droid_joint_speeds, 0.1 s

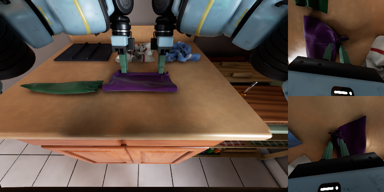R joints 144 8 -99 55 117 -104 -41, 592 -69 926, -23 0 -97, -97 2 23, 23. L joints 145 8 -101 54 119 -105 -46, 595 83 927, -24 3 -97, 97 -3 -24, 23. Torso joints 260. Base. Head 0 49. Camera 236 0 1157, 66 0 -75, 0 -100 0

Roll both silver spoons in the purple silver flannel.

[0.18, 0.22, 0.07, 0.48, -0.09, 0.14, 0.25, 0.75, 0.17, 0.26, 0.06, 0.46, -0.11, 0.16, 0.18, 0.75, 0.000, 0.000, 0.000, 0.00, 0.00, 0.00]
